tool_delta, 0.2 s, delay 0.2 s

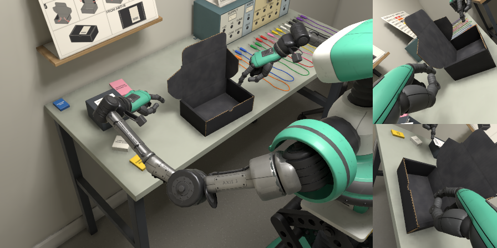R 248 880 1154, -7 100 0, -100 -7 4, 0, tips 33 78 94, 29 110 121, 5 40 64, -10 37 59, -22 37 54. L -123 897 1003, 21 93 31, -49 37 -79, 0, tips 32 -78 94, 29 -110 121, 5 -40 64, -10 -38 59, -22 -37 55. Base. Camera 1862, 0 68 73, 100 0 0

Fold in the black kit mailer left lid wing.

R506517508501500500500i500500500m500501500r500500500l500500501 L500500501498499500500t500500500m500500501r500501500l500500501 B500500500
